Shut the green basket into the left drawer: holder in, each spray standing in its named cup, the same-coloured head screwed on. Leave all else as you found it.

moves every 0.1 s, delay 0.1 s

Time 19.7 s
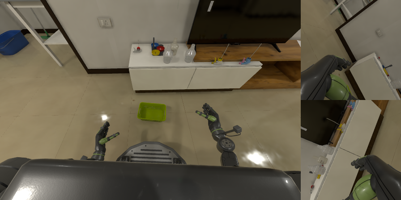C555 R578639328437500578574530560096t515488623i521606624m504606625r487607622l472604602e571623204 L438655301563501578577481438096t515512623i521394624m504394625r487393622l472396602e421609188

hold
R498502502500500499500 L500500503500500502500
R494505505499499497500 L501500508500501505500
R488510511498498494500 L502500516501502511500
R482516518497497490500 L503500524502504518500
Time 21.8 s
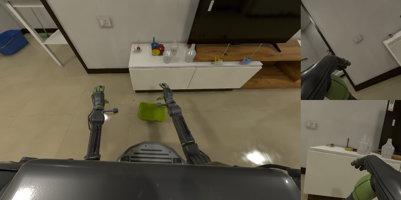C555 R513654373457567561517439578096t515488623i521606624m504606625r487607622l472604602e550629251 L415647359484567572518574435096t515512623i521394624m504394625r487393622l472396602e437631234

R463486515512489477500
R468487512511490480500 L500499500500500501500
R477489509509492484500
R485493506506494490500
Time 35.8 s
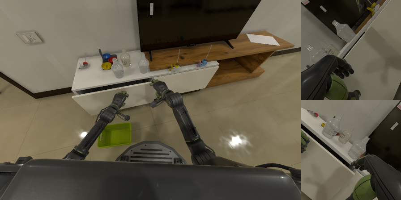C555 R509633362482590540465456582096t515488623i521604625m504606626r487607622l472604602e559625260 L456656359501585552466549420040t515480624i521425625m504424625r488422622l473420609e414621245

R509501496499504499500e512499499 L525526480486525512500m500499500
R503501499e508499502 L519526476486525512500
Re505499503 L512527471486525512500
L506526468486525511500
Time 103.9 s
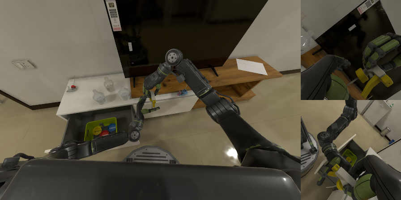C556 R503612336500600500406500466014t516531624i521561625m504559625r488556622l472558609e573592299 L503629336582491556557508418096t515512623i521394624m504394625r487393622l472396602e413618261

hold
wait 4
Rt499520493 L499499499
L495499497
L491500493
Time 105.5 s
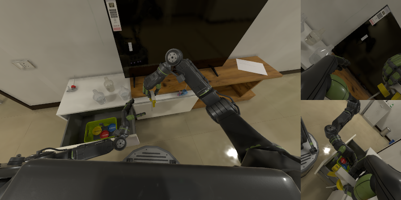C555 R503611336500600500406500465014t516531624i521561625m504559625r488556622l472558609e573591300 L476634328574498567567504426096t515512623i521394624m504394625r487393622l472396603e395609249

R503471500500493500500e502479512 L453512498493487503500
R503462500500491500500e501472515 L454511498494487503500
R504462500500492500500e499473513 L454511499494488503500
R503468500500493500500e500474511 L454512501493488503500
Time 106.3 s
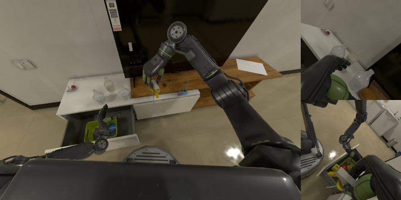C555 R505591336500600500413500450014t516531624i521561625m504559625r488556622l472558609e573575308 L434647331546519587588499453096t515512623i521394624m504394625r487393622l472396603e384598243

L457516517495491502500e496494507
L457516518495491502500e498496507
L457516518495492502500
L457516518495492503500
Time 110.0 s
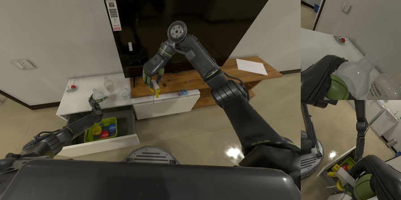C556 R505591336500600499413500450014t516531624i521561625m504559625r488556622l472558609e573575307 L397667373519535592598500479096t515512623i521394624m504394625r487393622l472396603e399607267

Li500508501m500505500r500504500l500504502
Lt500493500i500506500m500505500r500504500l500505502
Li500506500m500505500r500504500l499505502
Lt500494500i500506500m500505500r500504500l499505502
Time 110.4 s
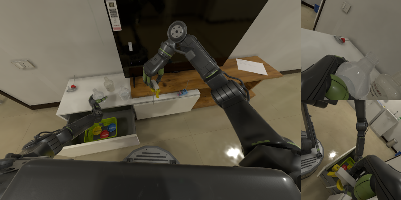C556 R505591336500600499413500450014t516531624i521561625m504559625r488556622l472558609e573575307 L397667373519535592598500479089t515506624i521404625m504400625r487399622l473405607e399607267

Lt500494500i500501500m500505500r500504500l499506501
Lt500499500m500505500r500504500l500504500
Lm500505500r500504500l500502500
Lm500505500r500504500l499494498
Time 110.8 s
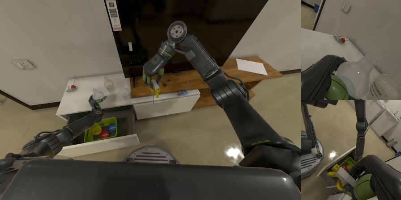C556 R505591336500600499413500450014t516531624i521561625m504559625r488556622l472558609e573575307 L397667373519535592598500479078t515500624i521407625m504406625r488404622l473415610e399607267

Lm500505500r500504500
Lm500505500r500505500
Lt500492501i500504500m500501500r500507500
Lt501482501i500508501m500502500r500505500
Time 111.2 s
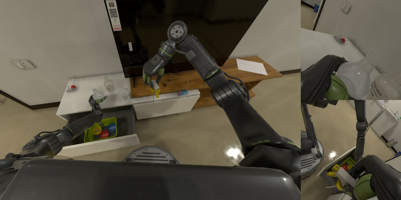C556 R505591336500600499413500450014t516531624i521561625m504559625r488556622l472558609e573575307 L397667373519535592598500479078t515502624i521407625m504411625r488409622l473413610e399607267

Lt501473500i500512501m500505500l500497499
Lt501474499i500512500m500507499r500503500
Li500514500m500509499r500504500
L500496498
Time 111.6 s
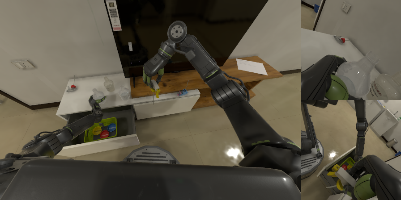C556 R505591336500600499413500450014t516531624i521561625m504559625r488556622l472558609e573575307 L397667373519535592598500479071t515496624i521410625m504411625r488412622l473413610e399607267

L500493496501501500500t500477499r500504500
L498490491r500504500
L498488484500502500500
L495487474500503500500
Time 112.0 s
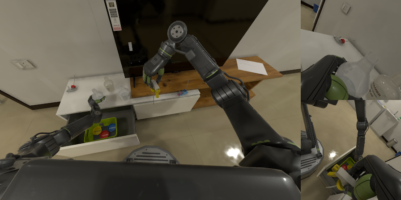C556 R505591336500600499413500450014t516531624i521561625m504559625r488556622l472558609e573575307 L396665371520534592598500479069t515496624i521411625m504412625r487413622l473412610e396605264

L493488466500505500500e473480477
L493491461500507500500e473477476
L497493460500508500500e477478477
L508495466500509500500
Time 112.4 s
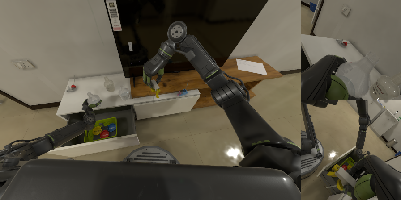C556 R505591336500600499413500450014t516531624i521561625m504559625r488556622l472558609e573576307 L394661355528535590596500470069t515496624i521412625m504412625r487413622l473412610e383595252

L520496475501511500500
L532498484501514500500
L541499492500515500500
L546499496500515500500
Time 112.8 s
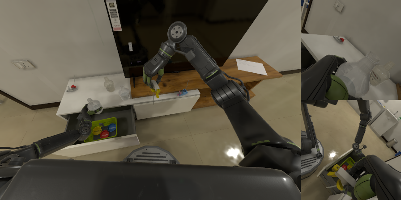C556 R505591336500600499413500450014t516531624i521561625m504559625r488556622l472558609e573576307 L405660346544534583589500454069t515496624i521412625m504412625r487413622l473412609e381593249

Rt497520493i500490497m500492496 L548499496500515500500
L547499496500516500500
L546499496500516500500e505506508
L548499497501515500500e506506510
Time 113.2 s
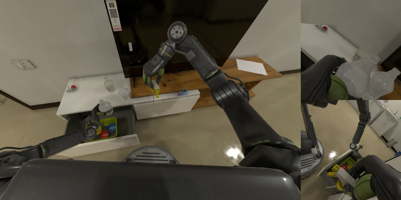C556 R505591336500600499413500450014t515531624i521561625m504559625r488556622l472558609e573576307 L423661344559535573578500437069t515496624i521412625m504412625r487413622l473412609e382595249

L548499497501515500500
L547499497500515500500
L547500496500514500500
L548499496500514500500
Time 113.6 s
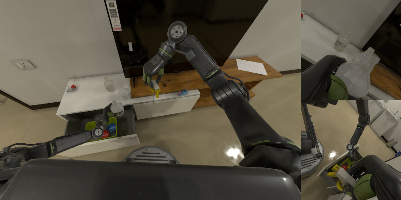C556 R505591336500600499413500450014t515531624i521561625m503559625r488556622l472558609e573576307 L447661342576534556559500419069t515496624i521412625m504412625r487413622l473412609e387600254

L548499496500513500500
L547499497500513500500
L548500496500513500500e515510515
L548499497500512500500e517510516
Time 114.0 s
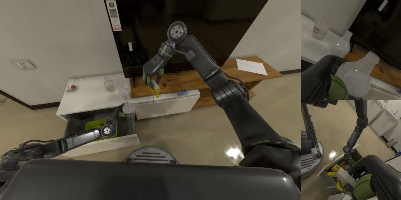C556 R505591336500600499413500450014t515531624i521561625m503559625r488556622l472558609e573576307 L469661340586534539542500409069t515496624i521412625m504412625r487413622l473412609e393605259

L548500496500512500500e519511515
L548500496500513501500e520511516
L548499496500512501500e521510517
L544499497500511500500
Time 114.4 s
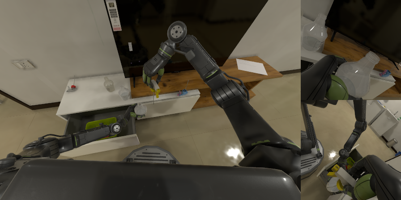C556 R505591336500600499413500450014t515531624i521561625m503559625r488556622l472558609e573576307 L487662338591534525526500403069t515496624i521412625m504412625r487413622l473412609e399608264

L536499497500510500500
L526499497500507500500
Rt499520493 L516499499500504500500t502477499i499511500l499499500
L507499499
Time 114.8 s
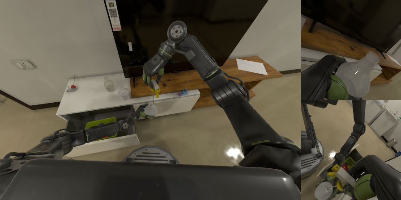C556 R505591336500600499413500450014t515531624i521561625m503559625r488556622l472558609e573575307 L503662337593534511512500401069t515496624i521412625m504412625r487413622l473412609e407611270

hold
L500499499
hold
hold
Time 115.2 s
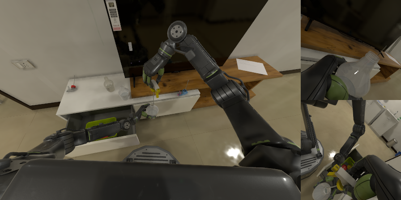C556 R505591336500600499413500450014t516531624i521561625m503559625r488556622l472558609e573575307 L505662336593534510510500401069t515496624i520412625m504412625r487413622l472411609e408611271

hold
L500499500
hold
L500499500
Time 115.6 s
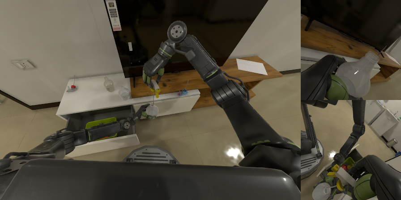C556 R505591336500600499413500450014t516531624i521561625m503559625r488556622l472558609e573575307 L505662336593534510511500401069t515496624i520412625m504412625r487413622l472411609e408611271

hold
hold
R499500500501497500500 Lt500477499m501507500r501504500
R498502501502494500500e500493502
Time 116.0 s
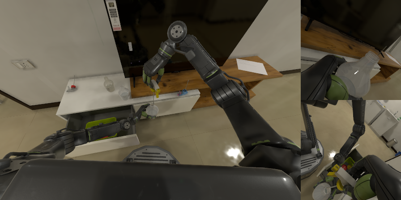C556 R505591336500600500413500450014t516531624i521561625m503559625r488556622l472558609e573575307 L505662336593534510511500401069t515496624i520412625m504412625r487413622l472411609e408611271

R497503501502492500500e501489503
R497504502502492500500
R497506502502493501500
R498507501501494501500e499497501
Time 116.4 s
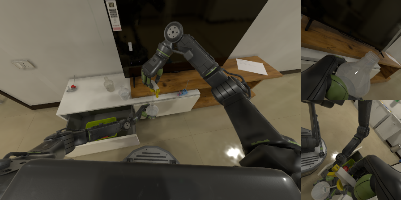C556 R503593337500600502420502440014t516531624i521561625m503559625r488556622l472558609e571573309 L505662336593534510511500401069t515496624i520412625m504412626r488413622l472411609e408611271

R499509500e503495501
R500512499e505499499
R501517498501500500500
R501522498
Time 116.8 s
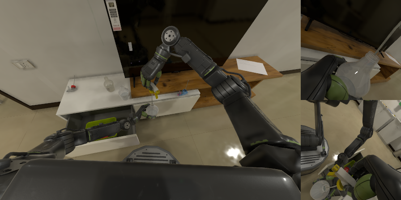C556 R503598338500600503422502437014t516531624i521561625m503559625r488556622l472558609e573573308 L505662336593534510511500401069t515496624i520412625m504412626r488413622l472411609e408611271

R501526498
R501528497
R502528497
R502527497
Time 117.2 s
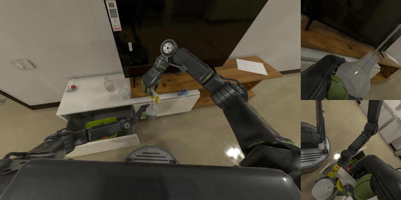C556 R503610337500600504422502437014t516531624i521561625m503559625r488556622l472558609e574579306 L505662336593534510511500401069t515496624i520412625m504412626r488413622l472411609e408611271

R501525498
R500523499
R500519499
R500514499
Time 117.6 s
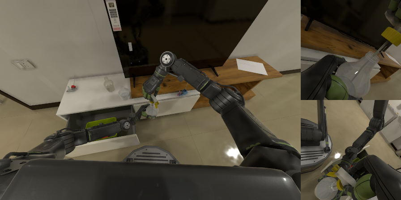C556 R503620336500600504422502437014t516531624i521561625m503559625r488556622l472558609e574583304 L505662336593534510511500401069t515496624i520412625m504412626r488413622l472411609e408611271

R500509499
R501506499
hold
hold
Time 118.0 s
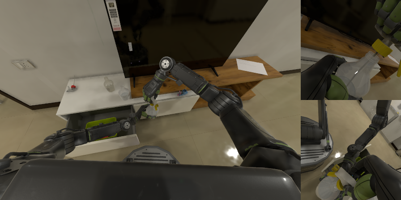C556 R504625336500600504422502437014t516531624i521561625m503559625r488556622l472558609e574586303 L505662336593534510511500401069t515496624i520412625m504412626r488413622l472411609e408611271

Li501511500m500507499r500504500
hold
Rt500523492i499488496m501491496r500496498
R500499500t500525491i499486495m501490496
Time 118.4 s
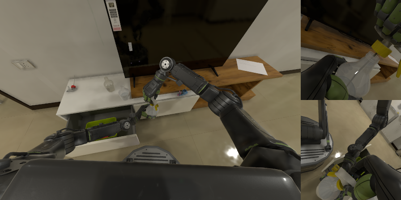C556 R504626336500600504422502437014t516531624i521561625m503559625r488556622l472558609e574586303 L505662336593534510511500401069t515496624i521412625m504412625r487413622l472411609e408611271

R500500499t500526490m501490495
R500502499499500500500
R500503499499501500500
R500503499 Lt501474498i500513500r500503500
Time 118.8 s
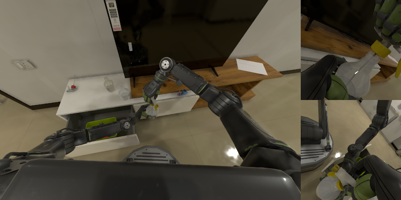C556 R504626336500600503422502437014t516531624i521561625m504558625r487556622l472558609e574586303 L505662336593534510511500401069t515496624i521412625m504412625r487413622l472411609e408611271

R501503499
R501504499
R500504500
R500504500
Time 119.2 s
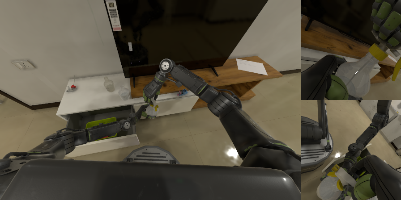C556 R504628336500600503422502438014t516531624i521561625m504558625r487556622l472558609e574587302 L505662336593534510511500401068t515496624i521412625m504412625r487413622l472411609e408611271

R500504499
R500504498
R500503499
R501502499
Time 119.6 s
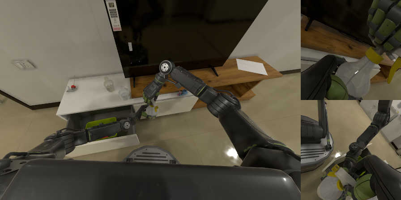C556 R504630336500600503422502438014t516531624i521561625m504558625r487556622l472558609e573588302 L505662336593534510511500401068t515495624i521412625m504412625r487413622l472411609e408611271

R501501499
hold
hold
R500500500500506500500
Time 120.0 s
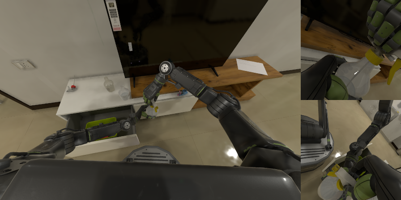C556 R504631336500600503422502438014t516531624i521561625m504558625r487556622l472558609e573588302 L505663336593534510511500401068t514495624i521412625m504412625r487413622l472411609e408611271

R500500500500514500500
R500500500500526500500
R501500500500537500500e528509485
R501500500500546500500
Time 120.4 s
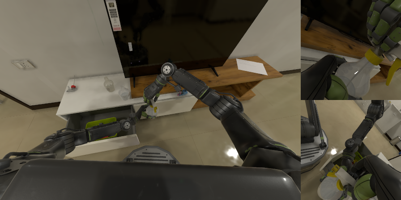C556 R504631336501600502408502462014t516531624i521561625m504559625r487557622l472558609e581591298 L505663336594534510510499401068t514495624i521412625m504412625r487413622l472411609e408612271

R501500500500551500500
R500500500501552501500e514522475
R500500500501553501500e502528475
R501500500500554500500
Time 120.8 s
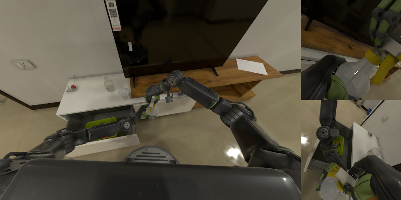C556 R504631337503600502403502525014t515531624i521561625m504559625r487557622l472558609e587595291 L505662336593534510510499401068t514495624i521412625m504412625r487413622l472411609e408611271

R501500500500555500500
R501500501501555500500
R501499500501555500500
R501499500501551500500e463514500
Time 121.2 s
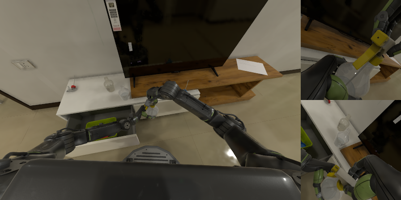C556 R504631337503600499460502592014t515531624i521561625m504559625r487557622l472558609e577608284 L505662337594534510510499401068t514495624i521412625m504412625r487413622l472411609e408611271

R501500500501546500500
R501500500500535499500
R501499499500523499500
R501499500500512500500
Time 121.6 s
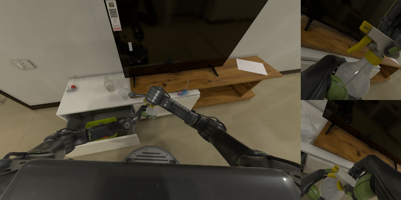C556 R504631337502600498518502598014t515531624i521560625m504559625r487557622l472558609e564611285 L505662337594534510510499401068t514495624i521412625m504412625r487413622l472411609e408611271

hold
hold
Rt500523492i499489496m501492496r501497499
Rt500510497i500495498m500496498r500499500
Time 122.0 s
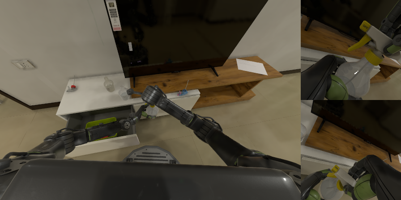C556 R505631337501600497524502597014t515531624i521560625m504559625r487557622l472558609e563611285 L505662337594534510510499401068t514495624i521412625m504412625r487413622l472411609e408611271

Rt500499500i500501500m500501500r500501500l500501500
Rt500497500i500503500m500503500r500503500l500503500
Rt500496500i500505500m500505500r500504500l500505500
Rt500488500i500514500m500513500r500513500l499517500
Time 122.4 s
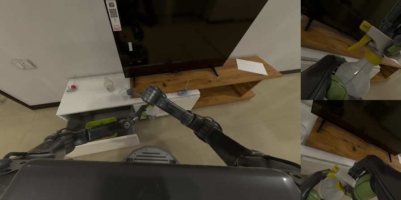C556 R505631337502600498524502597019t515528624i521563625m504561625r487559622l472560609e563611285 L505662337593534510511500401068t514495624i521412625m504412625r487413622l472411609e408611271

Ri500512500m500514500l500516500
Rt500493500r500510500l501513500
Rr500508500
hold
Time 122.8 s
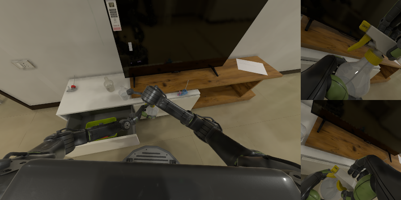C556 R505631337502600498524502597043t515518625i521575625m504575625r487571622l472577610e563611285 L505662337594534510511500401068t514495624i521412625m504412625r487413622l472411609e408611271

Rt500501500
hold
R501498499
R501493499
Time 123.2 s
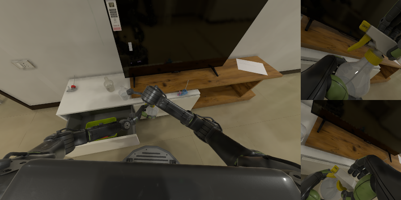C556 R505631337502600498524502597042t515518624i521575625m504576625r487576622l473577610e563611285 L505662337593534510511500401068t514495624i521412625m504412625r487413622l472411609e408611271

R500488499501499500500
R499484500501492500500
R499483500501483501500e514491507
R499486499501472502500
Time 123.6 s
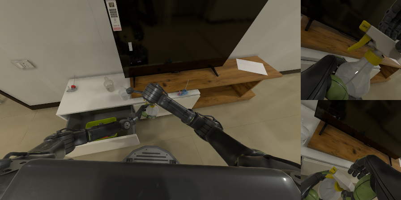C556 R504625337501600499512501599042t515518624i521575625m504576625r487576622l473577610e566609287 L505662337594534510511500401068t514495624i521412625m504412625r487413622l472411609e408611271

R499491498500461501500
R500495498500454501500
R500497499500451501500
R500499498500449501500
